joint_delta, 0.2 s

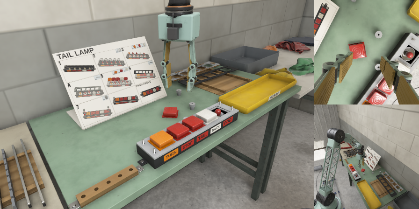R joints 11 23 112 -1 44 -84, 684 -129 139, 1 -1 -100, -96 27 -1, 72. Torso joints 25. Base. Camera 606 619 444, 19 -86 -46, -98 -19 -5

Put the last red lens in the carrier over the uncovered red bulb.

R502517479505505410503 B500500500
